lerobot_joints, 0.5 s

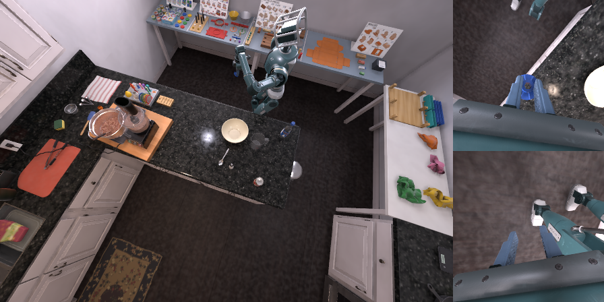R joints 2 26 -114 24 30 20 -112, 3 -334 478, -8 26 -96, -21 94 27, 40. L joints 119 52 -88 108 -65 107 -103, 388 226 1249, 0 0 -100, -30 95 0, 21. Torso joints 486. Base. Camera 289 1306 2273, 4 -32 -94, -98 -20 2
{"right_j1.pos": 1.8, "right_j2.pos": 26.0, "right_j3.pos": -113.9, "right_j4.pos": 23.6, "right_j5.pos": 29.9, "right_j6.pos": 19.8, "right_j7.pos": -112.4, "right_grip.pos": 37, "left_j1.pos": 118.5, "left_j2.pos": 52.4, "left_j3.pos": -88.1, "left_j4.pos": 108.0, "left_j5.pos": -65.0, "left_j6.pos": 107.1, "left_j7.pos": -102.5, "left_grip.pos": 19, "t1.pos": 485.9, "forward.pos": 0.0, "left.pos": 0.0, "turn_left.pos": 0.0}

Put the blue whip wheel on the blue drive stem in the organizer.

{"right_j1.pos": 1.8, "right_j2.pos": 26.0, "right_j3.pos": -114.0, "right_j4.pos": 23.5, "right_j5.pos": 29.9, "right_j6.pos": 19.9, "right_j7.pos": -112.3, "right_grip.pos": 37, "left_j1.pos": 118.5, "left_j2.pos": 52.3, "left_j3.pos": -88.1, "left_j4.pos": 107.9, "left_j5.pos": -65.0, "left_j6.pos": 107.1, "left_j7.pos": -102.5, "left_grip.pos": 11, "t1.pos": 485.9, "forward.pos": 114.2, "left.pos": -25.1, "turn_left.pos": -0.3}
